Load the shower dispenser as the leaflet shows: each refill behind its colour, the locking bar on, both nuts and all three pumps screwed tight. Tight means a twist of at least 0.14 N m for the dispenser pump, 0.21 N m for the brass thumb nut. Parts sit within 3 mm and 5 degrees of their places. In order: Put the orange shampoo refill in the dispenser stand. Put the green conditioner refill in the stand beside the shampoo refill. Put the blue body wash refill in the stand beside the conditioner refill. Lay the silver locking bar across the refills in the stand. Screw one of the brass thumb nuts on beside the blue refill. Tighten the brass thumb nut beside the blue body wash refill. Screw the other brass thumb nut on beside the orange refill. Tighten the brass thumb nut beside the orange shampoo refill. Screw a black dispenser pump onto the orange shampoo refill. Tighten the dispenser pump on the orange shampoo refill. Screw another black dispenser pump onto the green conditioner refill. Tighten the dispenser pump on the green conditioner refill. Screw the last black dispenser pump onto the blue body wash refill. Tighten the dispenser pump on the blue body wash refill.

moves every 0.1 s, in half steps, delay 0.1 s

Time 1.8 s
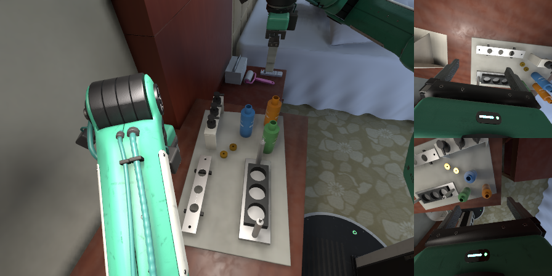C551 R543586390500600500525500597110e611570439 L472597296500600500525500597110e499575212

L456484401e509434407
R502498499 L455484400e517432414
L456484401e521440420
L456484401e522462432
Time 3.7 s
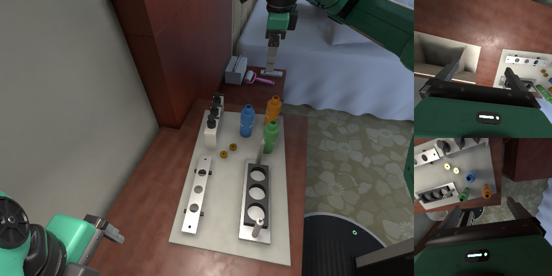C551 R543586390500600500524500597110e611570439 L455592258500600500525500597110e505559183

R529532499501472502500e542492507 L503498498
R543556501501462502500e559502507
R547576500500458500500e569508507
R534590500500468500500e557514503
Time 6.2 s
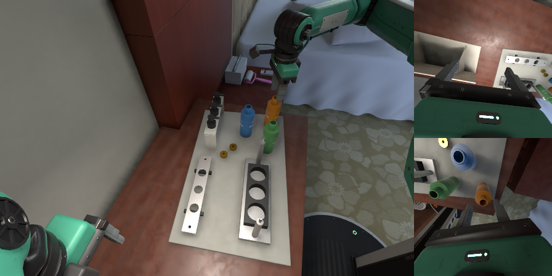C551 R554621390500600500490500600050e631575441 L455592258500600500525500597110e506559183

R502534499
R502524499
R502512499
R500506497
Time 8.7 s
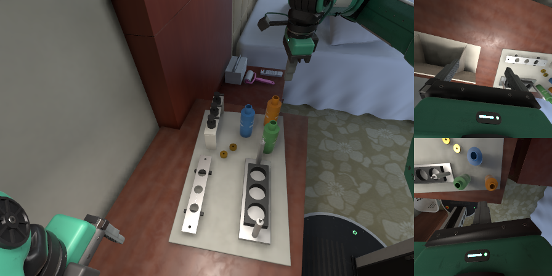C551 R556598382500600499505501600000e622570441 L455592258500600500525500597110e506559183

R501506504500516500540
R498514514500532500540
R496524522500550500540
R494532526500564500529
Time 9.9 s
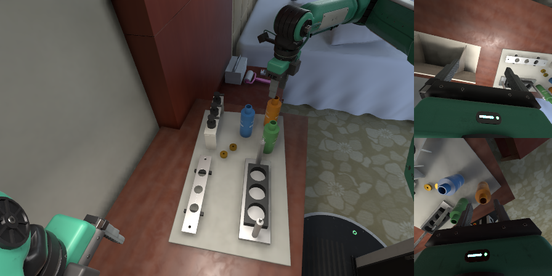C551 R553617390501600500568500573050e630574441 L455592258500600500525500597110e506559183

hold
hold
hold
R503510498
R504524499
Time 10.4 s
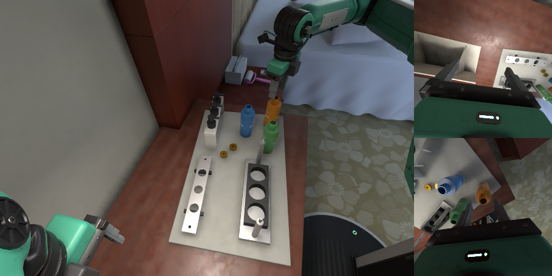C551 R554619390500600500568500574050e631574441 L455592258500600500525500597110e506559183

R504534499
R502538499500500503500
R502532499
R502522499
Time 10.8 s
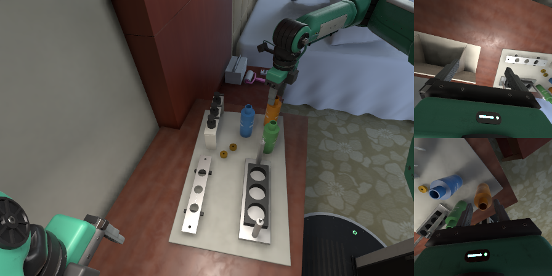C551 R554627390499600499568501574050e632575441 L455592258500600500525500597110e506559183

R502512499
R502506499
hold
R502498499
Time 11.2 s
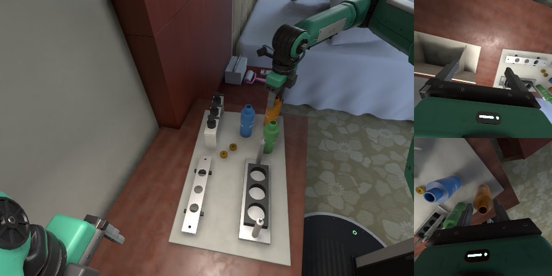C551 R554629390499600499568501574050e632576441 L455592258500600500525500597110e506559183

R502498499500500500460
R502498499500500500460
R502498499500500500460
hold
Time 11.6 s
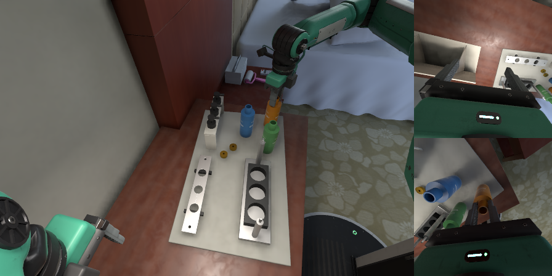C551 R554629390499600499568501574024e632576441 L455592258500600500525500597110e506559183

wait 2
R502472499
R502440499
R502408496e483480500
R501386494500502500500e477478502
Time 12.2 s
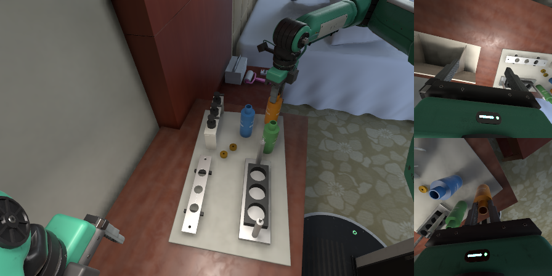C551 R554620391500600499568501574024e632573441 L455592258500600500525500597110e506559183

R498378484500506500500e454480498
R493384466500510500500
R482408437500520500500
R472432407500530500500e386468486 Le500502503
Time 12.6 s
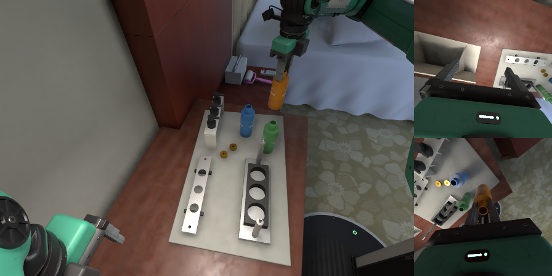C551 R553595386500600499572501569024e618570441 L455592258500600500525500597110e506559183

R466458389500536500500e385442477
R467472383500538500500e389436469
R468480380500538500500e384446458
R466484381498538501500e381458445
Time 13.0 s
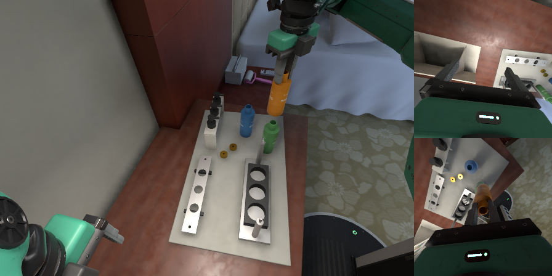C551 R545587362500600500588500547024e593557434 L455592258500600500525500597110e506558183

R466486381498540501500e384462436
R466486381498540501500
R468484380498538501500
R468486380500538500500
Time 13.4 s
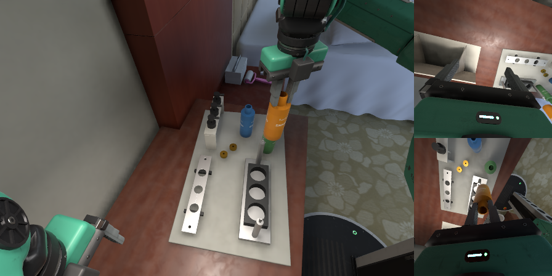C551 R538584337500600500598500518024e568549418 L455592258500600500525500597110e506558183

R466488381500540500500
R467498383498540501500e424468405
R472528397498534501500
R478560415498528501500
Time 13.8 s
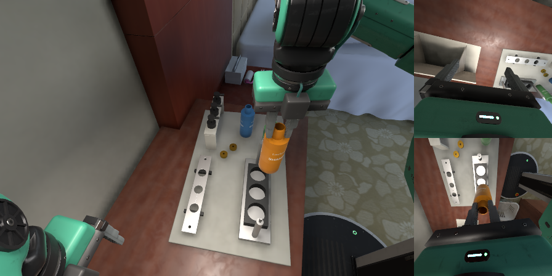C551 R530584311501600501599499489024e551542398 L455592258500600500525500597110e506558183

R486592446498518501500
R494610477498508501500
R499600496
R503578500
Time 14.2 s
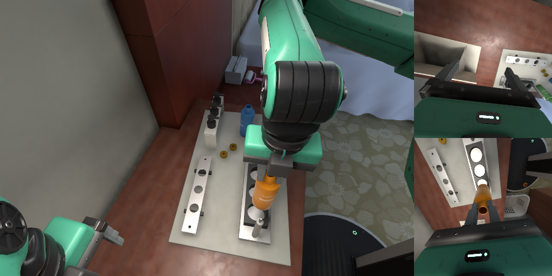C551 R527605301501600501598500478024e545553392 L454592258500600500525500597110e506558183

R504554499
R503536500
R501518502
R503508500
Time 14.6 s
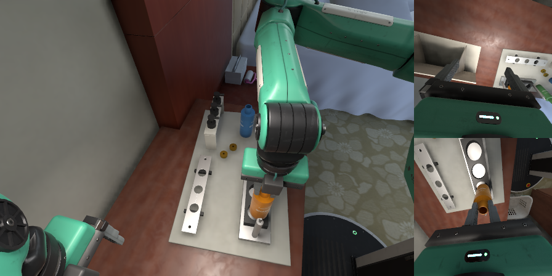C551 R527616301500600500598500478024e544558392 L455592258500600500525500597110e506558183

R503502500
hold
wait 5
R502498503
R504498505
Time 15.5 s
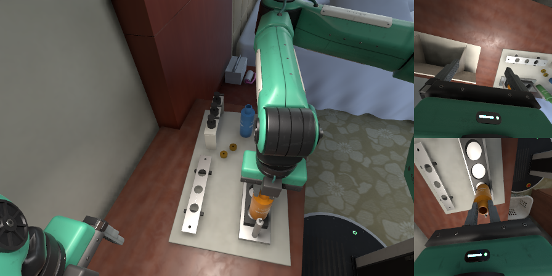C551 R527617301500600500598500478024e544559392 L455592258500600500525500597110e506558183

hold
hold
hold
R501498502
R499498506
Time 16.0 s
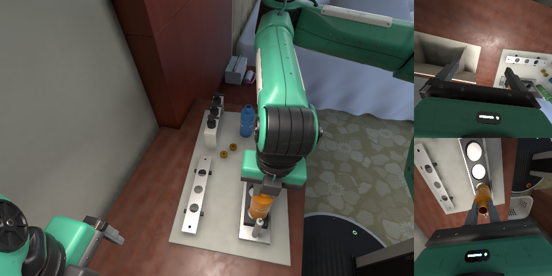C551 R527617302500600500598500478024e545559393 L455592258500600500525500597110e506558183

R499502506
R501506504
R501506502
R503506500
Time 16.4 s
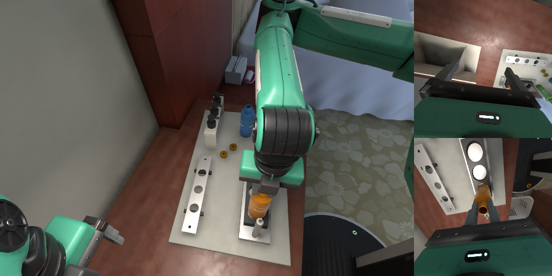C551 R527618303500600500598500478024e545560393 L455592258500600500525500597110e506558183

R503508500
R503508500
R503508500
R503508500
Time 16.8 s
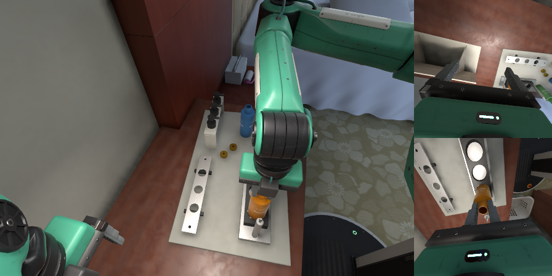C551 R527621302500600500598500478024e545561393 L455592258500600500525500597110e506558183

R504508502
R504508502e500502500
R503508500
R503506500
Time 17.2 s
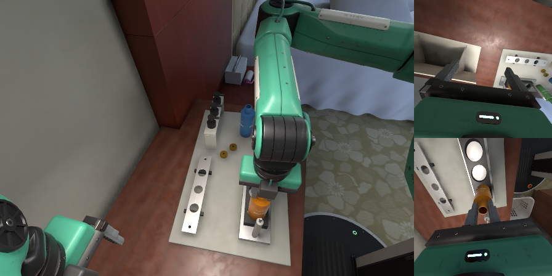C551 R527623302500600500598500478024e545562393 L455592258500600500525500597110e506558183

R503506500
R501508502
R501508502
R503508500
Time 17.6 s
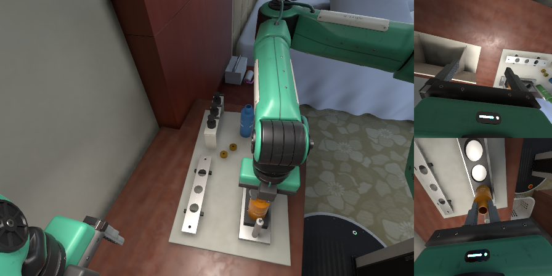C551 R527625302500600500598500478024e545563393 L455592258500600500525500597110e506558183

R503506500
R501498502
hold
hold
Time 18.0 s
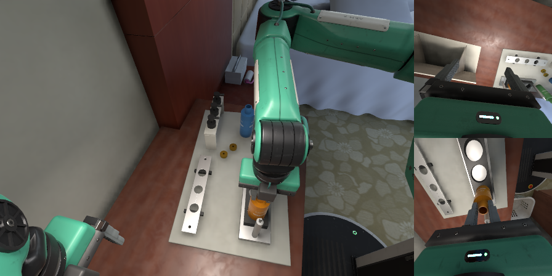C551 R527625303501600500598499478024e545563393 L454592258500600500525500597110e506558183

hold
hold
hold
R503498500500500500511
hold
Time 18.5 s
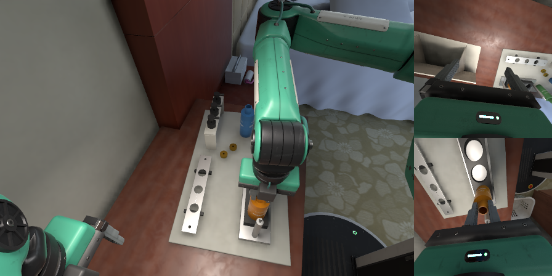C551 R527625303500600500598500478024e545563393 L455592258500600500525500597110e506558183

hold
hold
R504492502
R504472502
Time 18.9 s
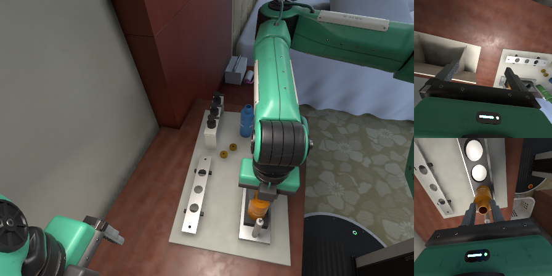C551 R527625302501600500598500478035e545563393 L455592258500600500525500597110e506558183

R504452509
R513448535
R524460567
R530480589
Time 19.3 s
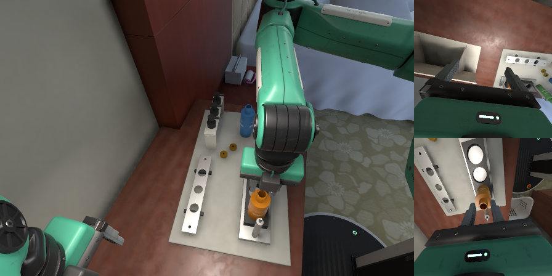C551 R529616308500600500598500478035e550558400 L454592258500600500525500597110e506558183

R534498601
R535506603
R535506600500502500515e588504577
R535506600
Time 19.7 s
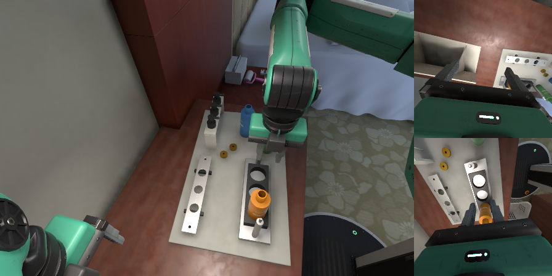C551 R536615329500600499598500478037e568559419 L455592258500600500525500597110e506558183

R535506600
R535508600
R532506595
R528504576
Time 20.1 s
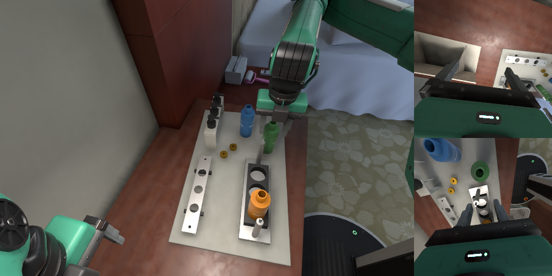C551 R543617351500600499597500477050e592562434 L455592258500600500525500597110e506558183

R519502553
R510500527
R504500512
R502500503
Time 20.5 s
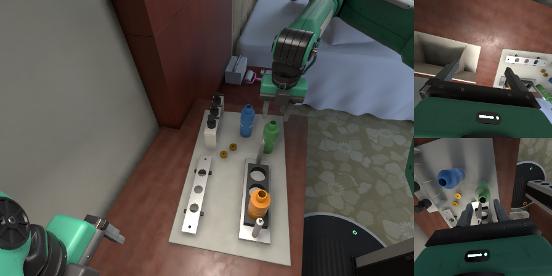C551 R546617362500600499597500477050e601563437 L455592258500600500525500597110e506558183

hold
hold
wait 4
R500498497e492494496
Re495492496
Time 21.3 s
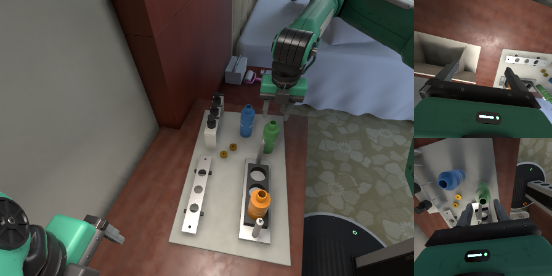C551 R546618362500600499597500477050e601563437 L455592258500600500525500597110e506558183

hold
hold
R502496499
hold
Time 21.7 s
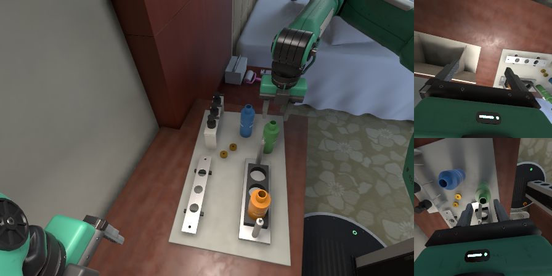C551 R546618362500600499597500477050e601562437 L455592258500600500525500597110e506559183

R502508499
R502520499502498499500
R502530499
R502538499
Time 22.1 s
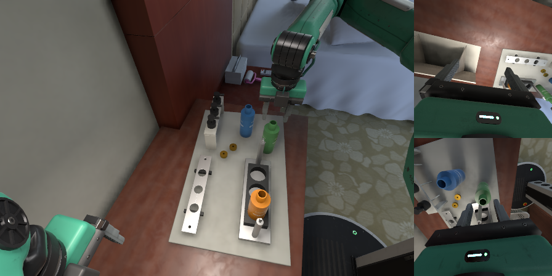C551 R546621362501600500598499478050e600564437 L455592258500600500525500597110e506559183

R502534499
R502524499
R502514499
R502508499
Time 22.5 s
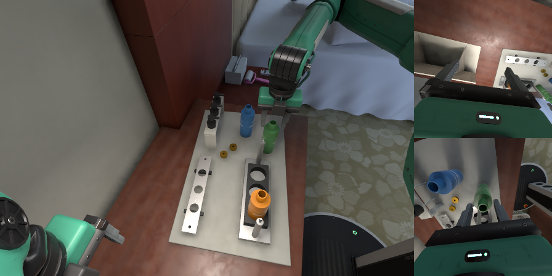C551 R546628362501600500598499478050e600566437 L455592258500600500525500597110e506559183

hold
hold
R502498499500500500460
R502498499500500500460
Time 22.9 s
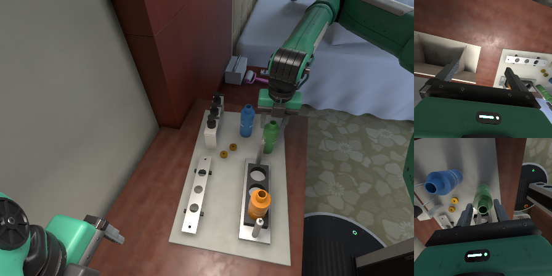C551 R546628362501600500598499478050e600567437 L455592258500600500525500597110e506559183

R502500499500500500460
R502500499500500500475
hold
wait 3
R502472499
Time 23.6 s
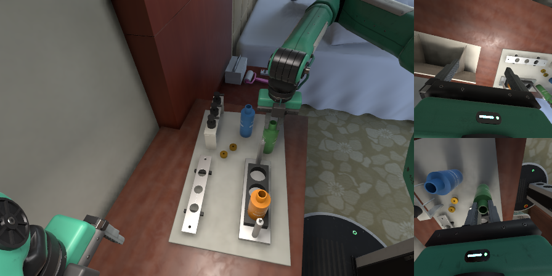C551 R546628362501600500598499478024e600567437 L455592258500600500525500597110e506559183

R504442495
R512422472e483460493
R522416442e457454482
R529440410e425464468
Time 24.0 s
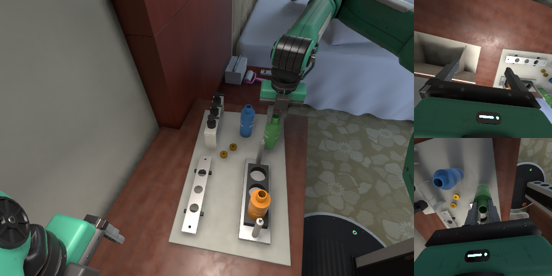C551 R548616358501600500598499478024e596559435 L455592258500600500525500597110e506559183

R528474388e397472449
R505492380e378478433
R473496384e374484418
R439500401e390492416
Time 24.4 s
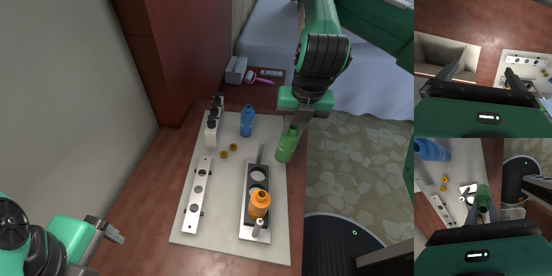C551 R550610334501600501598499478024e571554420 L455592258500600500525500597110e506559183

R415502420
R416506442
R435512461
R463520480
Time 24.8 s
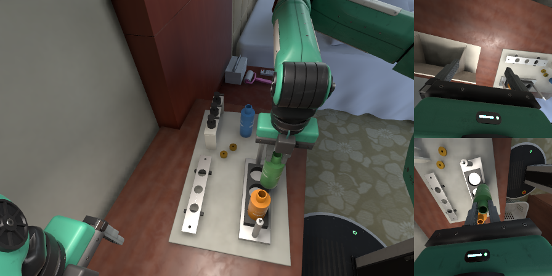C551 R533612318502600501598499478024e556554407 L454592258500600500525500597110e506559183

R486526495
R498518501
R501508502
hold
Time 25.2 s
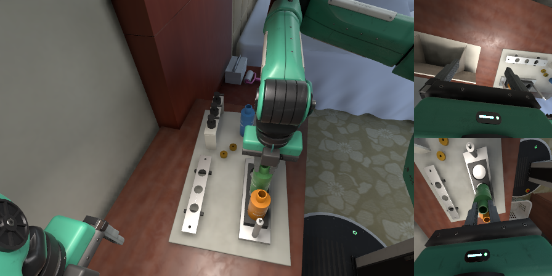C551 R530616317501600500598499478024e554557406 L455592258500600500525500597110e506559183

R503500500
hold
hold
hold
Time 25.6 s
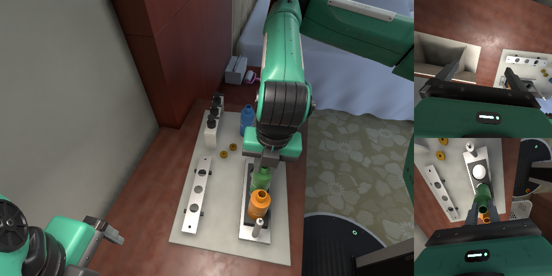C551 R530617317501600500598499478024e554557406 L455592258500600500525500597110e506559183

hold
hold
R501498502
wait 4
R501500502
R501502502
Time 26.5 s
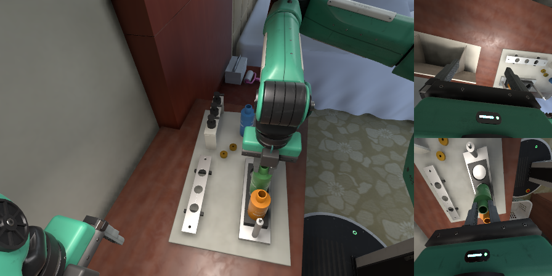C551 R530617317501600500598499478024e554557406 L455592258500600500525500597110e506559183

R503506500
R503508500
R503508500
R503508500
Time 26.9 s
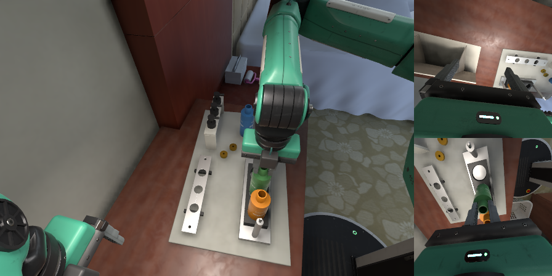C551 R530619317501600500598499478024e554559406 L455592258500600500525500597110e506559183

R503508500
R501508502
R503510500
R503510500
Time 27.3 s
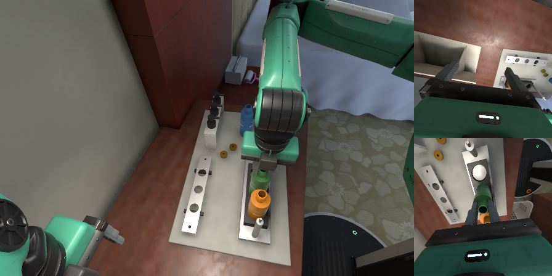C551 R530622317501600500598499478024e554560406 L455592258500600500525500597110e506559183

R503508500
R501508502
R503508500
R503508500
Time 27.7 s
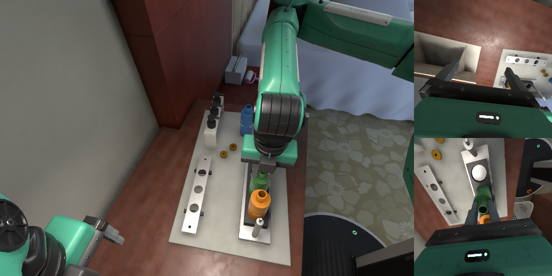C551 R530624317501600500598499478024e554562406 L455592258500600500525500597110e506559183

R503508500
R503498500
hold
hold
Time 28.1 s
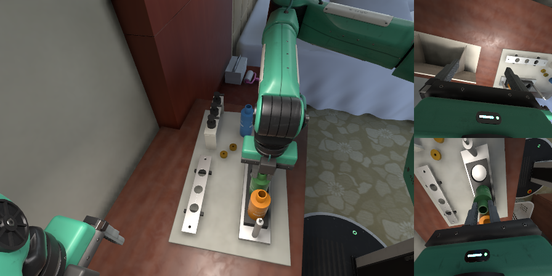C551 R530625317501600500598499478024e554562406 L455592258500600500525500597110e506559183

hold
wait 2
R501498502500500500511
hold
R503496500
